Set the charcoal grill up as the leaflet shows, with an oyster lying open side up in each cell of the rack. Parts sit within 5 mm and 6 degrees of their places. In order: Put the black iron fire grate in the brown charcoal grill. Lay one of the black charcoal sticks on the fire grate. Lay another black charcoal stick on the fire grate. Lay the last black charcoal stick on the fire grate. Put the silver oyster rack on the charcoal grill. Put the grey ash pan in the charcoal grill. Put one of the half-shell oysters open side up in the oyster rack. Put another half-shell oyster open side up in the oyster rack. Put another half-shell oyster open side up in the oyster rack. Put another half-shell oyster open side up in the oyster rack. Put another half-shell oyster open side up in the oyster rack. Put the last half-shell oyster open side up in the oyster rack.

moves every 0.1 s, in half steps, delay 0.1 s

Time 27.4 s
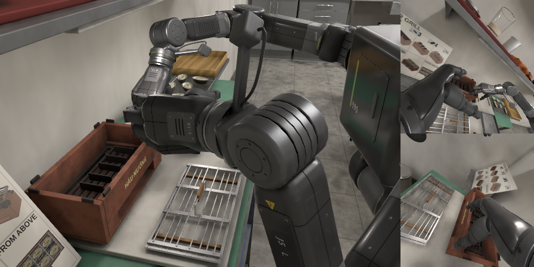C529 R475595427501600497466497406092t515493625i524600626m507600625r490541566l479539560e533550506 L490550363498523597600492504096t515512623i521394624m504394625r487393622l472396602e545611312

R598536547487506464500
R596542545488506467500
R595542544488506467500
R595542544488506467500
R593542543489506468500
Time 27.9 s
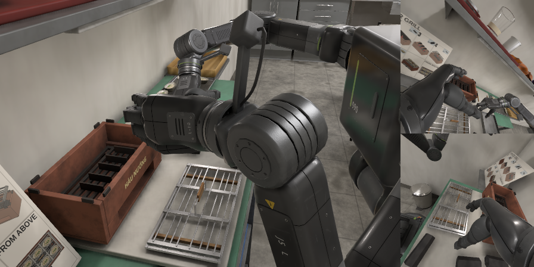C529 R499604438528595486461498408092t515493625i524600626m507600625r490541566l479539560e546557522 L490550363498523597600492504096t515512623i521394624m504394625r487393622l472396602e545611312

R595544544488506469500e563526546
R590546541488504469500
R583554537489504472500
R562552524493502481500
R538548511496502491500
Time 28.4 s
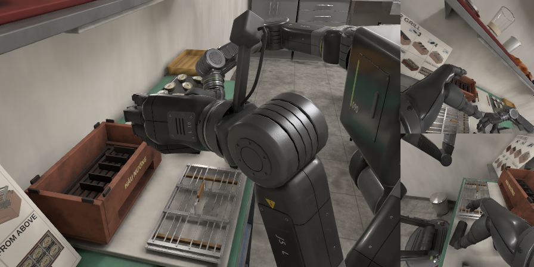C529 R522615448549584476456500410092t515493625i524600626m507600625r490541566l479539560e561564533 L490550363498523597600492504096t515512623i521394624m504394625r487393622l472396602e545611312

R515534502
R503516499501500498500
hold
hold
hold
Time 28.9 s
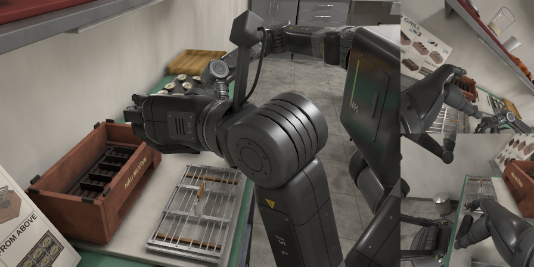C529 R525621449552582475456500410092t515493625i524600626m507600625r490541566l479539560e564567535 L490550363498523597600492504096t515512623i521394624m504394625r487393622l472396602e545611312

hold
hold
hold
R499500497
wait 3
R503518499
R501536498
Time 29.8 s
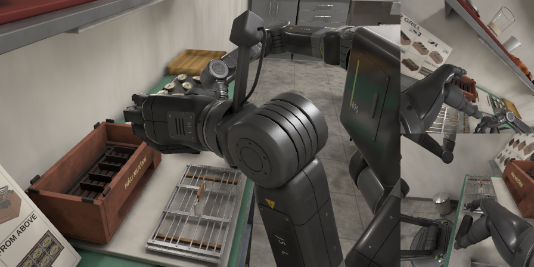C529 R524621448552582475456500410092t515493625i524600626m507600625r490541566l479539560e564568534 L490550363498523597600492504096t515512623i521394624m504394625r487393622l472396602e545611312

R501544498
R501534498e493508496
R502520501
hold
hold
